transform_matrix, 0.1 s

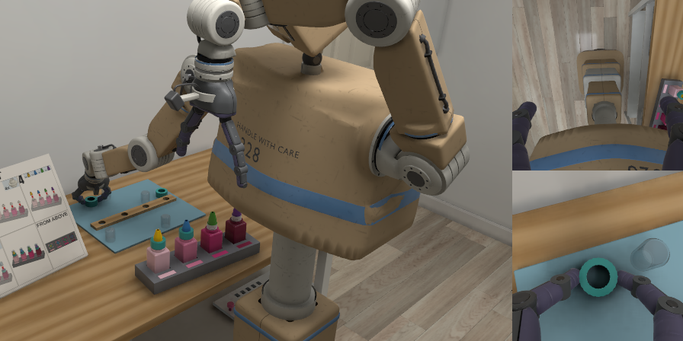R 17 -813 28, -19 -51 -84, -94 35 0, 33, tips 0 -24 146, 0 25 146. L 283 19 549, 0 0 -100, 0 -100 0, 126, tips 0 75 146, 0 -74 147. Base. Camera 890 671 973, -67 -60 -44, -69 72 7
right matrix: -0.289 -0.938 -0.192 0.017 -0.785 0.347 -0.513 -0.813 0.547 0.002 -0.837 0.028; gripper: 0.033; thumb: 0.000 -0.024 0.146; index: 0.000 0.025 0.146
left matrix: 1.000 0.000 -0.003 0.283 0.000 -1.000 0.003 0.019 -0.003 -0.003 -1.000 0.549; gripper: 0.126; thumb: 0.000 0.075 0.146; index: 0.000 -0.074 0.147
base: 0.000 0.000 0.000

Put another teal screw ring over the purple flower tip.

right matrix: -0.275 -0.944 -0.183 0.021 -0.791 0.331 -0.515 -0.808 0.547 0.003 -0.837 0.039; gripper: 0.018; thumb: 0.000 -0.016 0.143; index: 0.000 0.013 0.143
left matrix: 1.000 0.000 -0.002 0.283 0.000 -1.000 0.003 0.019 -0.002 -0.003 -1.000 0.549
